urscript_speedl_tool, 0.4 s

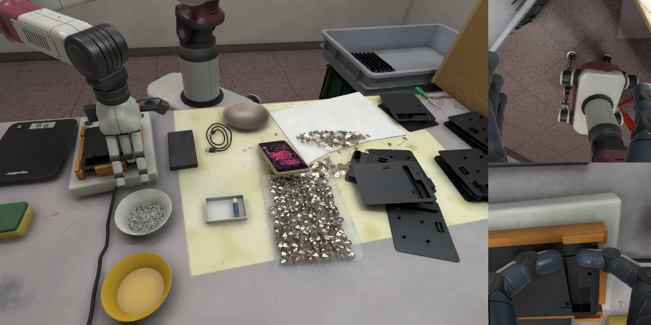R -236 430 444, -2 100 2, 28 3 -96, 12, tips 0 -16 129, 23 96 134, 0 14 130, -23 96 135. L 337 166 992, 0 100 0, -57 0 -82, 126, tips 0 76 145, 23 -74 147, 0 -74 147, -23 -74 147. Camera 489, 3 72 70, 100 -4 0

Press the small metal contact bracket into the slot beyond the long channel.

speedl(in_tool([0.000, 0.000, 0.000, 0.00, 0.00, 0.00]), a=5) # right
rq_move(227) # right
set_thumb([0.000, 0.000, 0.000]) # right
set_index([0.000, 0.000, 0.000]) # right
set_middle([0.000, 0.000, 0.000]) # right
set_ring([0.000, 0.000, 0.000]) # right
speedl(in_tool([0.000, 0.000, 0.000, 0.00, 0.00, 0.00]), a=5) # left
rq_move(0) # left
set_thumb([0.000, 0.000, 0.000]) # left
set_index([0.000, 0.000, 0.000]) # left
set_middle([0.000, 0.000, 0.000]) # left
set_ring([0.000, 0.000, 0.000]) # left
